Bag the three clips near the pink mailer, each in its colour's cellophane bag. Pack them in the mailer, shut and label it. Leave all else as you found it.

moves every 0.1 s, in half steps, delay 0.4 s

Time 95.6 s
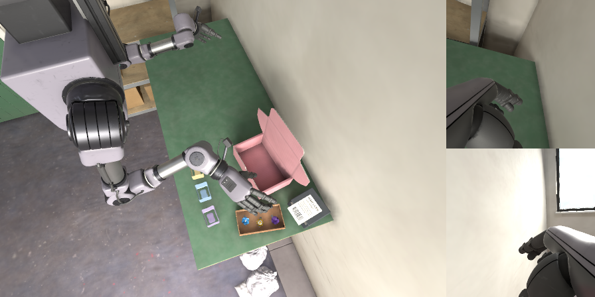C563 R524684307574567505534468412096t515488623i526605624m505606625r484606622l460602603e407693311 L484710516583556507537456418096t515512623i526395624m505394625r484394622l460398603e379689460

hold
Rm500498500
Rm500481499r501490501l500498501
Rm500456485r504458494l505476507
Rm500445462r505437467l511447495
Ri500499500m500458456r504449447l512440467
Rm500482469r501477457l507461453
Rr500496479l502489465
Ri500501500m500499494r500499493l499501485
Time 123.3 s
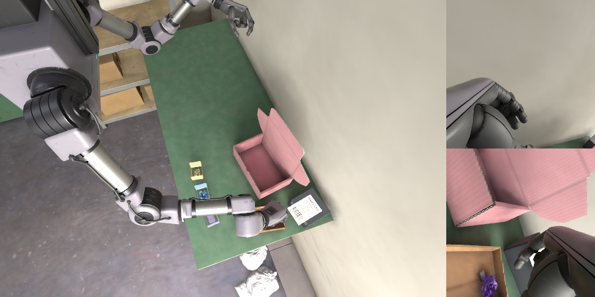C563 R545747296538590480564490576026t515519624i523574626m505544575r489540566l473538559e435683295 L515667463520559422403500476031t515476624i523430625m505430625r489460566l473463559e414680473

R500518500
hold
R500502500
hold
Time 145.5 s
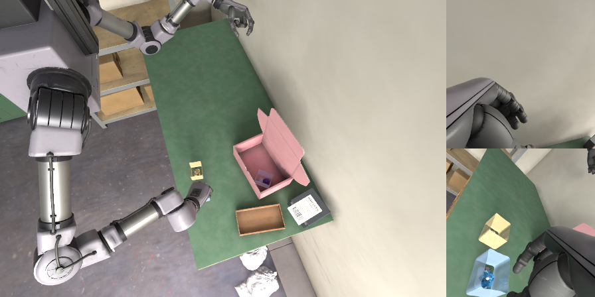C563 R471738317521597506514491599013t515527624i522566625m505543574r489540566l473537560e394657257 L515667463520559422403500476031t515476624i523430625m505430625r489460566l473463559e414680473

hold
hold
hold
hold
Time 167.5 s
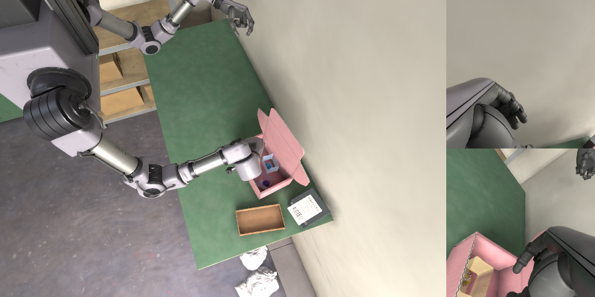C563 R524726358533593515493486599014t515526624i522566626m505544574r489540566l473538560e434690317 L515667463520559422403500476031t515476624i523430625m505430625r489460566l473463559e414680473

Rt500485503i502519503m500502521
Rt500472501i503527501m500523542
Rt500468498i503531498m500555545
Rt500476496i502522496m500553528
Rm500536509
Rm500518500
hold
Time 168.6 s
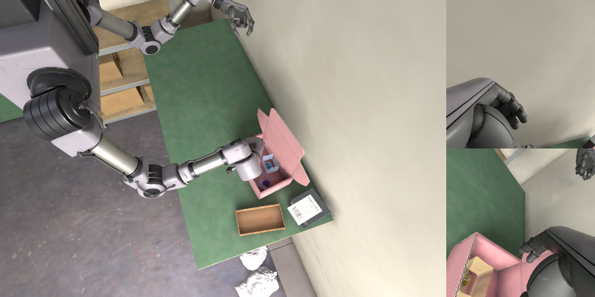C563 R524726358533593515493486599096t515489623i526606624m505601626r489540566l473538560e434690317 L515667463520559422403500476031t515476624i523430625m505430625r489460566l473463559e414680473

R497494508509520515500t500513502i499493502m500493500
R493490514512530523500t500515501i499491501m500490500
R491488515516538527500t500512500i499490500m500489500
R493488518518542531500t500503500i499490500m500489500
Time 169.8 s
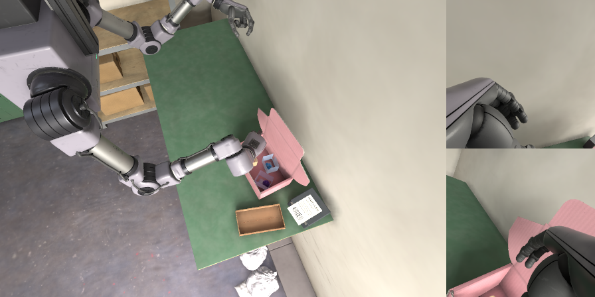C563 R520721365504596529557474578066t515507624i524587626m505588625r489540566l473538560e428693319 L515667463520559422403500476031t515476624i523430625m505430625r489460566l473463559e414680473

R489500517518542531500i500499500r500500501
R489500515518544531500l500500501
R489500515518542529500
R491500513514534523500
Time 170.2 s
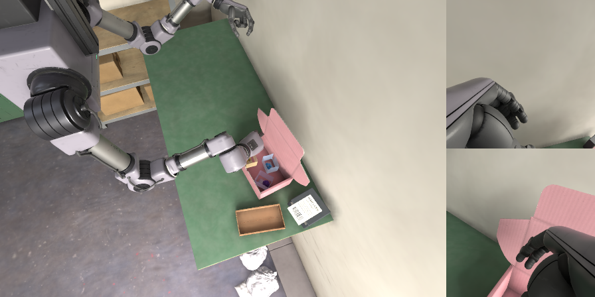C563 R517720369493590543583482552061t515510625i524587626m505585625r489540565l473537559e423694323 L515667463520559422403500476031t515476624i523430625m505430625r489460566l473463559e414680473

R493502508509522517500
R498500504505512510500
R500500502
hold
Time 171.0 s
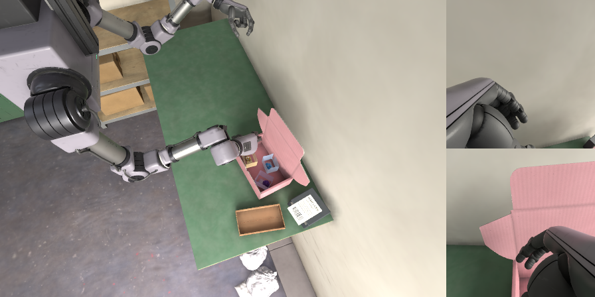C563 R514720374489578561599503513064t515507625i524587626m505586625r489540566l473538560e415696332 L515667463520559422403500476031t515476624i523430625m505430625r489460566l473463559e414680473

B501475508
B502465511
B503456514
B503449516
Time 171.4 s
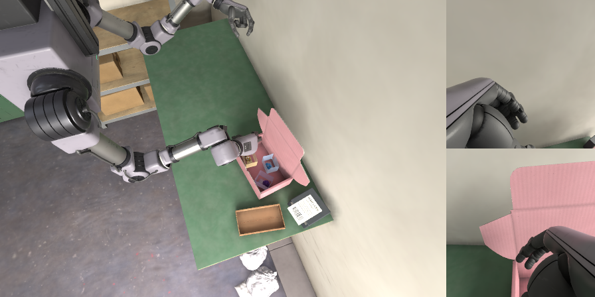C563 R515720373489578561599503514064t515507625i524587626m505586625r489540566l473538560e416696331 L515667463520559422403500475031t515476624i523430625m505430625r489460566l473463559e414680472

B504443518
B505438520
B505435520
B504433521
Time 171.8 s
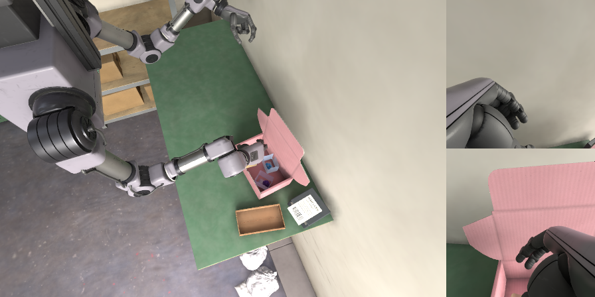C563 R520720362487578561598503518064t515507625i524587626m505586625r489540566l473538560e422696319 L517667451523559422404500472031t515476624i523430625m505430625r489460566l473463559e415680459

B504435521
B505438520
B505441519
B504445517
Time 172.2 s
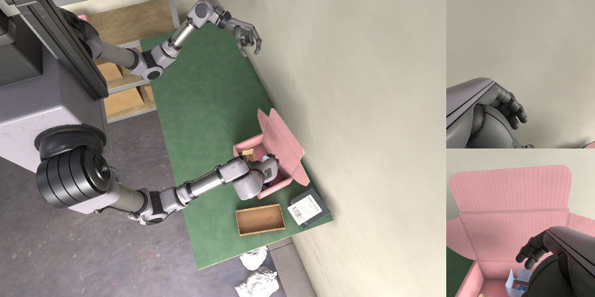C563 R530720344483578560597503524064t515507625i524587626m505586625r489540566l473538560e434696296 L522667433528559424406500466031t515476624i523430625m505430625r489460566l473463559e419680435

B503452515
B502461513
B501471510
B501480506
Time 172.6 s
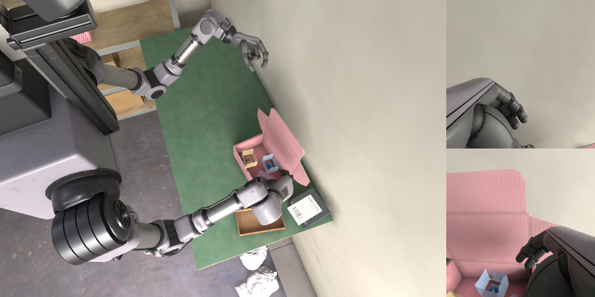C563 R541720327479578558595503530064t515507625i524587626m505586625r489540566l473538560e449696273 L527667416532559426408500460031t515476624i523430625m505430625r489460566l473463559e425680411

B501491503
hold
hold
hold
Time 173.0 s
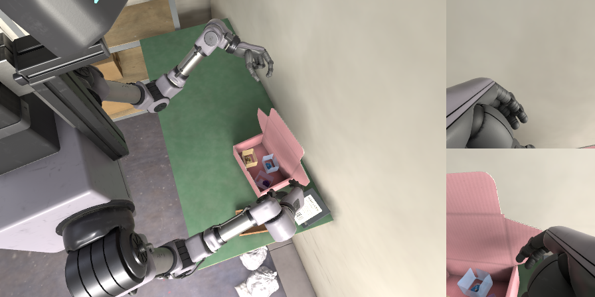C563 R548720318477578558594503533064t515507625i524587626m505586625r489540566l473538560e458696258 L531667405535559427410500457031t515476624i523430625m505430625r489460566l473463559e429680396

hold
hold
hold
R498514504 L505512488
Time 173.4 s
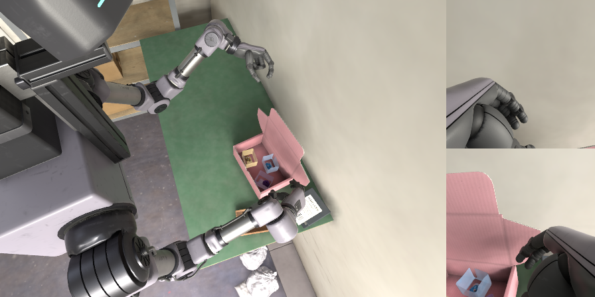C563 R548720318477578558594503533064t515507625i524587626m505586625r489540566l473538560e460696257 L531667405535559427410500457031t515476624i523430625m505430625r489460566l473463559e430680394

R495530510 L512528477498500502500
R491548515 L521546461498500504500
R491556519 L525556454498500504500
R493550518 L526560450498500504500
R493538514 L523554454500498504500
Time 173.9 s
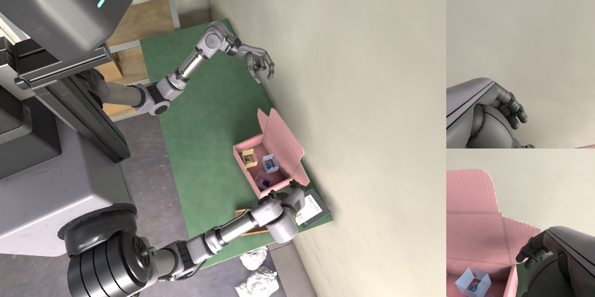C563 R548722318477578558594503533064t515507625i524587626m505586625r489540566l473538560e460696257 L532669403535559427410500457031t515476624i523430625m505430625r489460566l473463559e430681393

R493532514 L521542457500498504500
R493532516 L517534463
R495528512 L514528469
R498524506 L512522473
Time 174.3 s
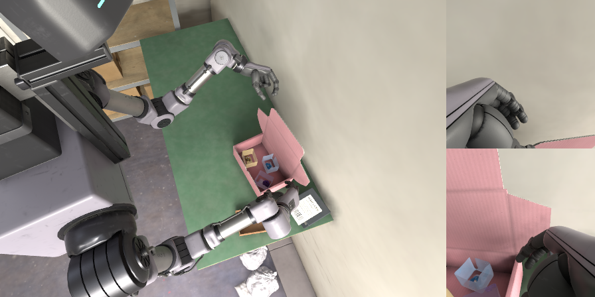C563 R546732322477578558594503533064t515507625i524587626m505586625r489540566l473538560e457696260 L537680393533558426410496457031t515476624i523430625m505430625r489460566l473463559e434685381

R500520502 L510516477
R498518500 L507512484
hold
Rt496503500
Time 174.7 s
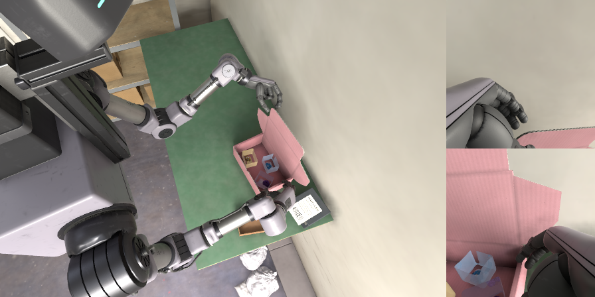C563 R545739325477578558594503533064t515507625i524587626m505586625r489540566l473538560e456696263 L540688386533559426410495456031t515476624i523430625m505430625r489460566l473463559e437687370

R492514503t495503500
Rt494503500
Rt493504500 L498500500
hold
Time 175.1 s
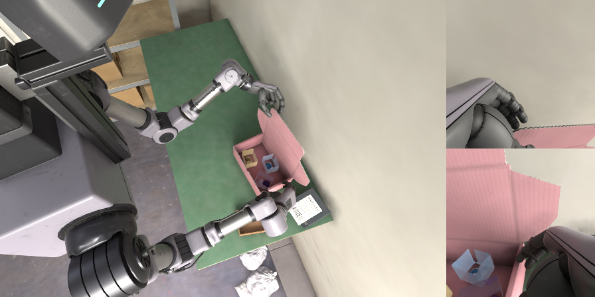C563 R546740324476578558594504533067t519505624i524587626m505586625r489540566l473538560e457696263 L542690383533559426410495456031t515476624i523430625m505430625r489460566l473463559e438687366

R492514503500500496500t492505500
Rt491505500
Rt491506500 Lt500499500m500501500
R492514501t490506500 Lt500496500i500503500m500504500
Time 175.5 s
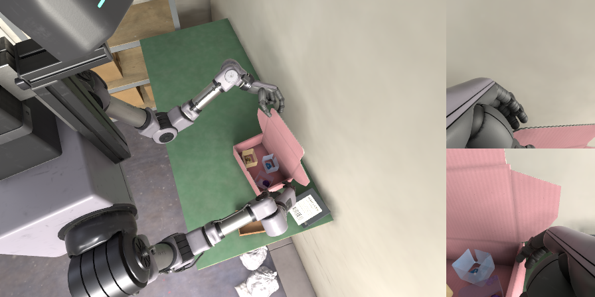C563 R546740324476578558594504534067t519505624i524587626m505586625r489540566l473538560e457696263 L542690383533559426410495456031t515476624i523430625m505430625r489460566l473463559e438687366

Rt490507500 Lt500495500i500504500m500505500
Rt490507500 Lt500495500i500504500m500505500
Lt500496500i500504500m500505500
Rt490508500 Lt500496500i500504500m500505500
Rt489508500 Lt500496500i500504500m500505500
Rt489508499 Lt500496500i500504500m500505500
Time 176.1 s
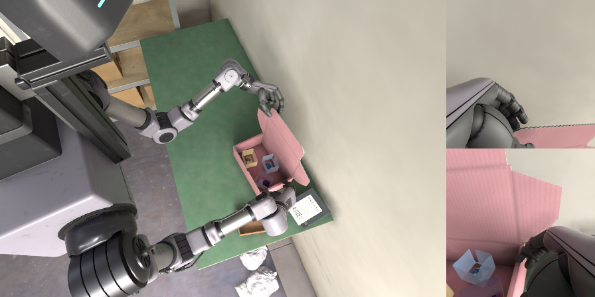C563 R546740325476578558594504534067t517505624i524587626m505586625r489540566l473538560e457696263 L542690383533559426410495456025t515473624i522433625m505433625r489460566l473463559e438687366

Rt489509499 Lt500496500i500504500m500505500
Lt500496500i500504500m500506500
R494516500t489509499 Lt500496500i500505500m500506500
Rt488510499 Lt500496500i500505500m500506500
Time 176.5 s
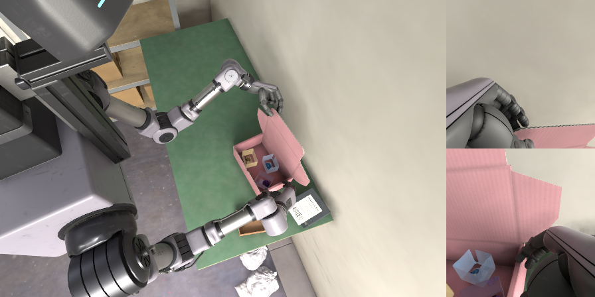C563 R546740325476578558594504533066t517505625i524587626m505586625r489540566l473538560e457696263 L542690383533559426410495456014t515468624i522437625m505439626r489460566l473463559e438687366

Lt500495500i500505500m500501499
Lt499500500i500505500
L498502500t500494498i500502499m500505498
Rt489511499 Lt501486494i500505497m500511495r500500498l500500498
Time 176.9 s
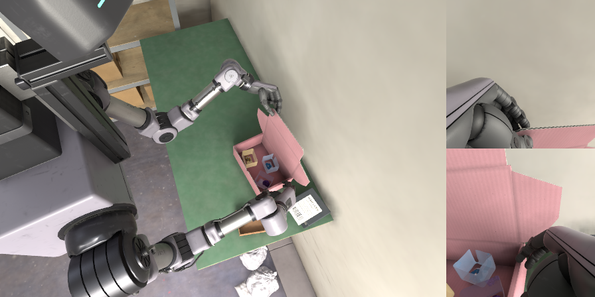C563 R545740325476578558594505533066t516505625i524587626m505586625r489540566l473538560e457696263 L542690383533559426410495456004t515463624i521442625m505446626r489460566l473463559e438687366

Lt503477491i499508496m500513494r500500497
Lt503477490i499509496m500513493l500500497
Rt488512499 Lt503478491r500500497
Rt488512498 Lt503479491r500500497l500500498
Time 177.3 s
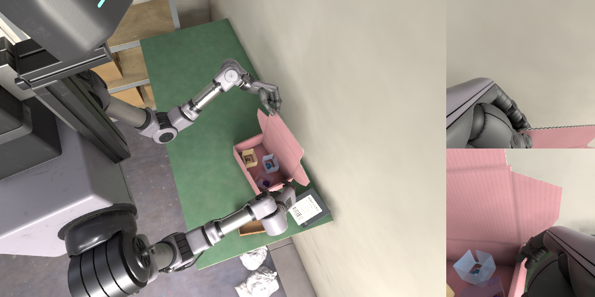C563 R545740325476578558594505533066t516505624i524587626m505586625r489540566l473538560e457696263 L542690383533559426410495456001t515462625i521447626m505446626r489460566l473463559e438687366

Ll500500498
Rt489513498 L494502498502500496500r500500497l500500498
L486502495505500488500
L476504492510500479500r500499497l500499498
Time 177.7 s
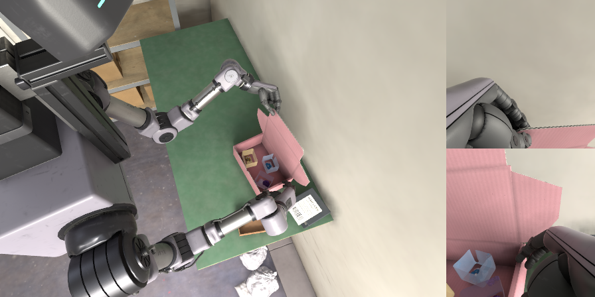C563 R545740325476578558594505533066t516505624i524587626m505586625r489540566l473538560e457696263 L542690383533559426410495456000t515460624i521448624m505447626r489460563l473463556e438687366

Rt489514499 L471506488514500471500
L467506488516500467500
L467508488516500467500r500499499l500499498
Rt489514499 L471512488516500467500
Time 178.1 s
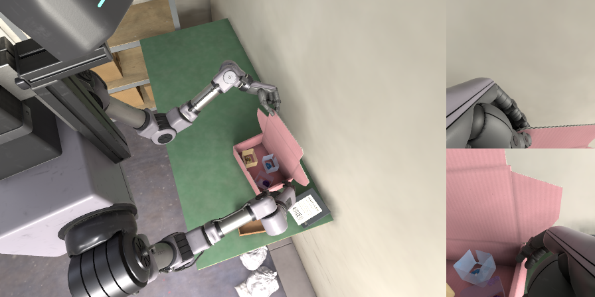C563 R545740325475578558594505533066t515505624i524587626m505586625r489540566l473538560e457696263 L541690382535559427410500456000t515460624i521448624m505448626r489460559l473463554e436688365

L473514490516500467500
Rt489515499 L474518492516500465500r500499499l500499499
L476520492516500467500
L478524492516500467500t500481492i499512495
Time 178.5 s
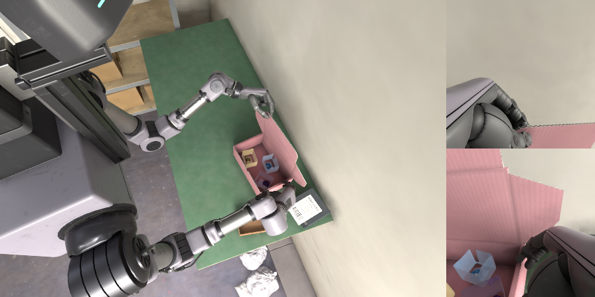C563 R545740325475578558594505533066t515506624i524587626m505586625r489540566l473538560e457696263 L535690380549557434413526458000t516460624i521447625m505448625r488459557l473461552e424693360

L480526493516500467500
L484530495516500469500t498484493i499515494
Rt489516499 L488536497516500469500t500483492i499513495
L492540497516500469500
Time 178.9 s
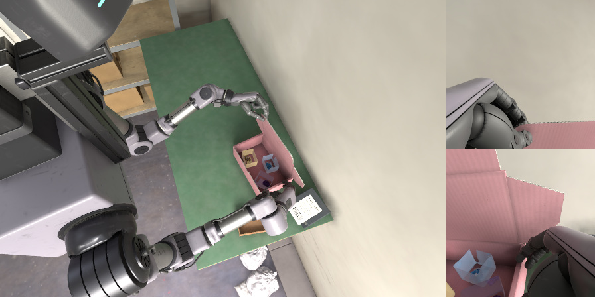C563 R545740325475578558594505533066t515506624i524587626m505586625r489540566l473538560e457696263 L531692378563550441423552463000t518458623i521445625m505448625r488457556l472460551e413696359

Rt490516499 L492540499516500469500
L496544502516500469500
Rt490517499 L502548504516498469500
Rt490517498 L507554509516498469500
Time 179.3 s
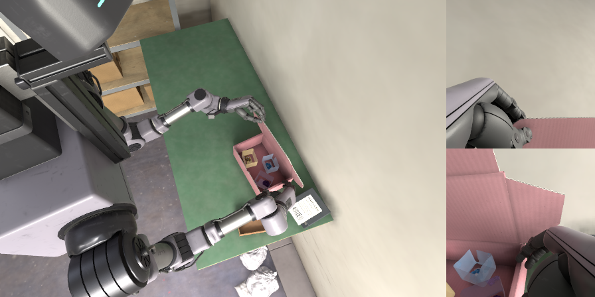C563 R545740325475578558594505533066t515506624i524587626m505586625r489540566l473538560e457696263 L529694377574539446440575471000t520454622i521441626m505447626r488457556l472460551e405696363

L513556511516498469500
L515546511514498475500
L513534511509500481500t498485493i499513495
L506524506505500490500
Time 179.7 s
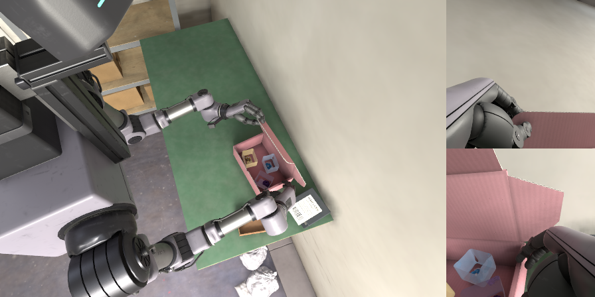C563 R545740325475578558594505533066t515506625i524587626m505586625r489540566l473538560e457696263 L529699376583525450461590482000t523449619i522438627m505443628r488457556l472460551e407695370

Lt500482491i499510496
hold
Rt490517498 Lt502481491
Lt502483492i499509497m500519491
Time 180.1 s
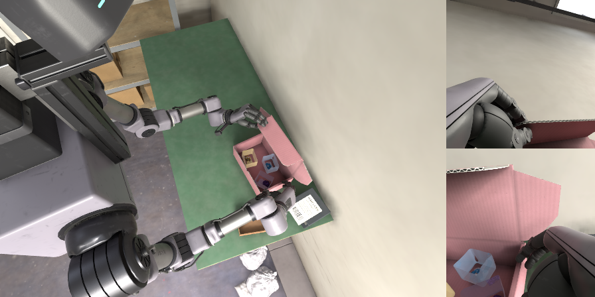C563 R545740325475578558594505533065t515507624i524587626m505586625r489540566l473538560e457696263 L532707378587512452482598491000t519455622i521442626m505440629r488457556l472460551e420691376

L496504504498500506500t501492497i500504499m500509497
Rt490517498 L494500502495500512500t499500500i500499500m500501500
L492494499493502520500t499501500m500499500
L490484499488502527500
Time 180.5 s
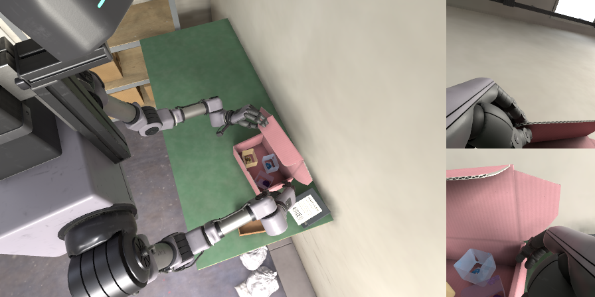C563 R545740325475578558594505533065t515507624i524587626m505586625r489540566l473538560e457696263 L532708378587510452484598492000t519455622i521442626m505440629r488457556l472460551e422691376

Rt490517498 L488476497486502529500t500501500i500500499m500501499
L488472497486500529500t500502500i500499499m500500499
L490474497488500523500t500507500i500496499m500496498r500501502l500501501
L492478497493500518500t498512501i501492499m500492497r500501505l500501504
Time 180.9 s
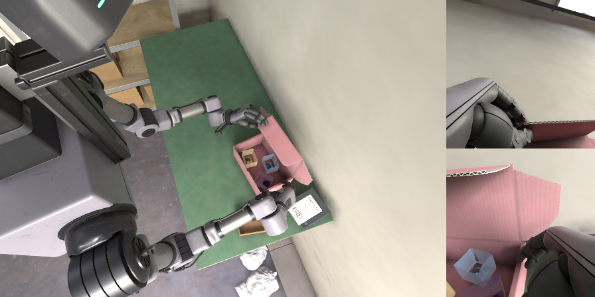C563 R545740325475578558594505533065t515507624i524587626m505586625r489540566l473538560e457696263 L532707378586515452477597489003t519456623i522440626m505437630r488457556l472460551e417692375

L490484503495498510500t497516502i501490499m500493497r500503506l500501505
L481486513t497513501i501490499r500502506l500500506
L466486522502502498500t498508501i500496500m500499499r500501505l500501505
L454482531508504497500i500501501r500500504
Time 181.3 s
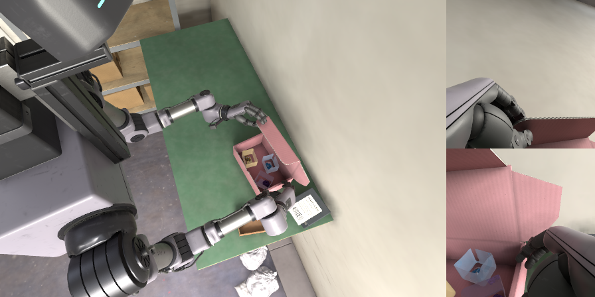C563 R545740325475578558594505533064t515507624i524587626m505586625r489540566l473538560e457696263 L529702378581528449457588480007t519459623i522437626m505436628r488457556l472460551e407694371

L455482537521510493500i500503501m500501500l500501502
L463484540533518488500i500503500
L473486540543524483500
L482488535549526481500
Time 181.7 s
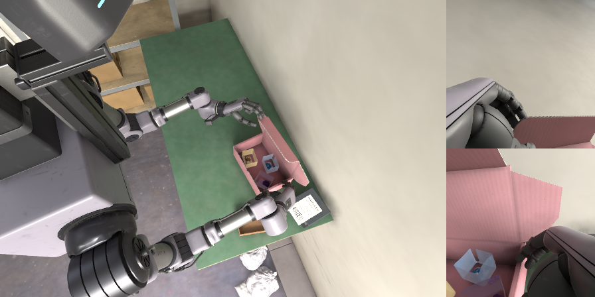C563 R545740325475578558594505533065t515507624i524587626m505586625r489540566l473538560e457696263 L525699380580531449454586479032t516475624i523426625m505429626r489460563l473461557e402694373

R498510498 L486488531551526482500
R498500496499500490500t490516499 L486490529549526481500
R503484488499494484500 L484490531549526481500
R510470479500484478500 L486492529549526483500
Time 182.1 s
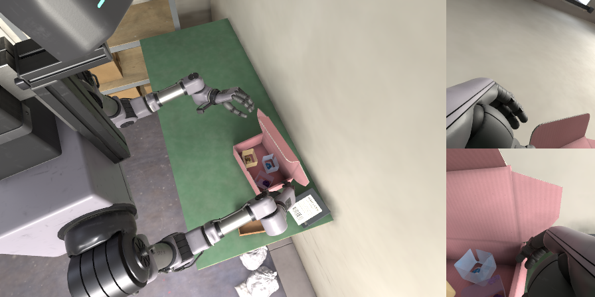C563 R545740325475578558594505533064t515507624i524587626m505586625r489540566l473538560e457696263 L516695388577536447460592505031t515476625i523430625m505430625r489460566l473462559e397689387

R514460471500470468500t504493501 L492496528551526484500
R516462471501458460500t506487501 L498502526549526483500
R516466471501450454500t507487501 L504508522551526482500
R514468475499448454500t506492500 L513516519549526481500
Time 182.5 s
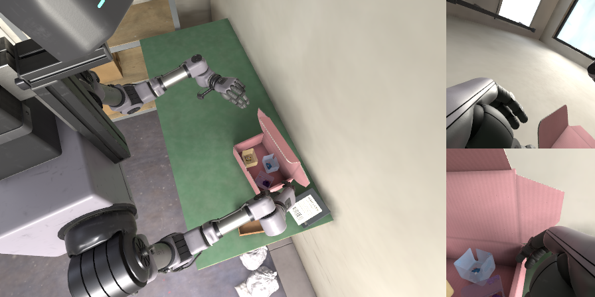C563 R545738324478579556594502535052t507520624i524587626m505586625r489540566l473538560e456696262 L512694395572546449478586546031t515476625i523430625m505430625r489460566l473462559e403684398

R512470475499448454500 L519524515551526484500
R512470475499448454500t502498500 L525530514551524484500
R512470475499448454500 L527532512551524484500
R514472475499448456500 L529532510549526483500
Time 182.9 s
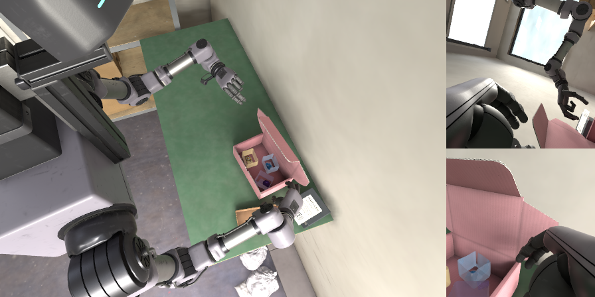C563 R549730317486585551577477560061t511511624i524587626m505586625r489540566l473538560e461696251 L511694401570555454501563578031t515476625i523430625m505430625r489460566l473462559e412679403

R514474477499448456500 L531534512551526484500
R515474481499448454500 L531536512551524484500
R517478487499448454500 L531536510549524483500
R519482493499450454500 L532538508545522485500
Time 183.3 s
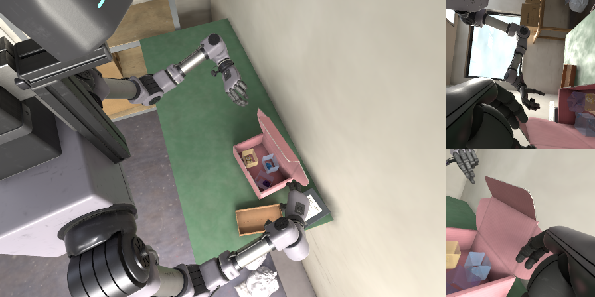C563 R551724312498589546536457583065t515507624i524587626m505586625r489540566l473538560e471693239 L516700405570562464524528593031t515476625i523430625m505430625r489460566l473462559e425677401

R520486501499450454500 L532532504535516488500
R520490505497450454500 L524526500519508493500
R521492512497448454500 L516516499508502499500
R521494514499448454500
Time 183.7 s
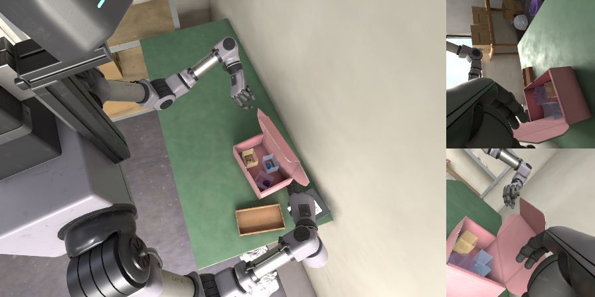C563 R555718308511587547485454588065t515507624i524587626m505586625r489540566l473538560e482689235 L523708408572564473544488589031t515476625i523430625m505430625r489460566l473462559e437676395

R523496514499448454500
R523496514499450454500
R523494516497450452500
R525494516497450452500
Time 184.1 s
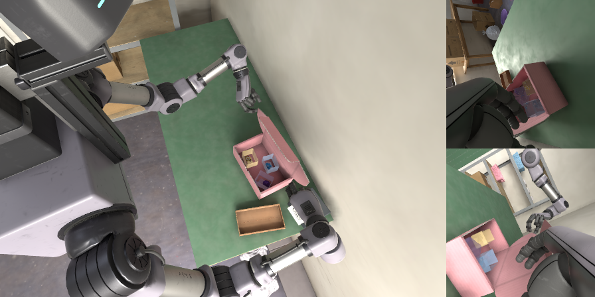C563 R560715309522582553440469573065t515507624i524587626m505586625r489540566l473538560e491685241 L529714408573564478550471582031t515476625i523430625m505430625r489460566l473462559e444675390

R525498516499452456500
R527502520499454458500
R523508522498466468500
R515512521497482482500
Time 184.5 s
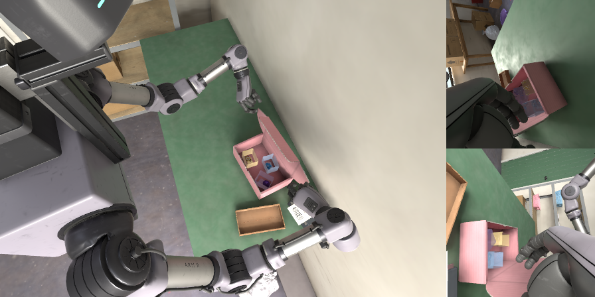C563 R565714312528573563410497543065t515507624i524587626m505586625r489540566l473538560e499681251 L529714408573564478550471582031t515476625i523430625m505430625r489460566l473462559e444675390

R507510513499492492500
hold
hold
hold
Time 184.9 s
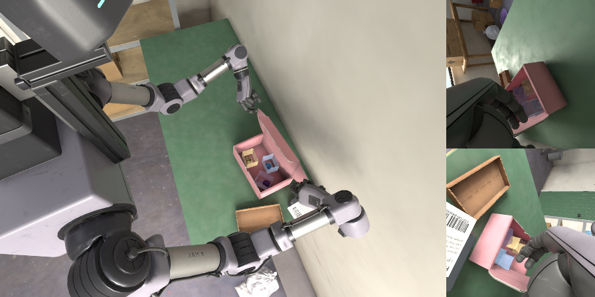C563 R571714317526565571404526512065t515507624i524587626m505586625r489540566l473538560e505676261 L529714408573564479549471582031t515476625i523430625m505430625r489460566l473462559e444675390

hold
hold
hold
hold
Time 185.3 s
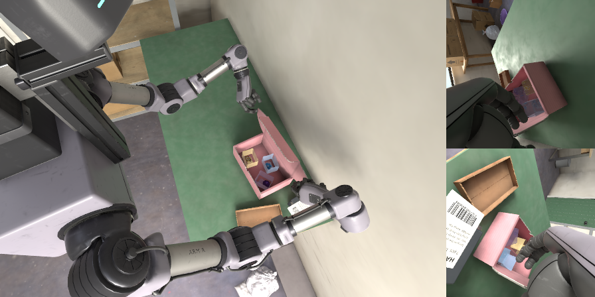C563 R572715318526564572405529508065t515507624i524587626m505586625r489540566l473538560e505675264 L529714408573564478549471582031t515476625i523430625m505430625r489460566l473462559e444675390

hold
hold
hold
hold
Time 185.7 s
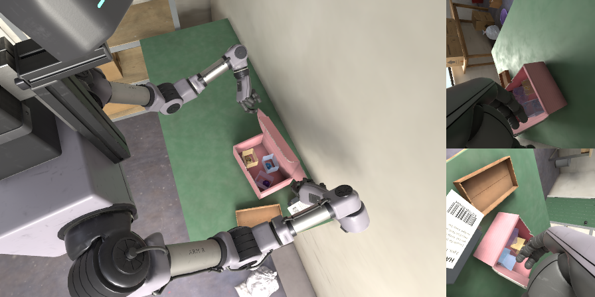C563 R572715318526564572405529509065t515507624i524587626m505586625r489540566l473538560e505675264 L529714408573565478549471582031t515476625i523430625m505430625r489460566l473462559e444675390

hold
hold
hold
hold
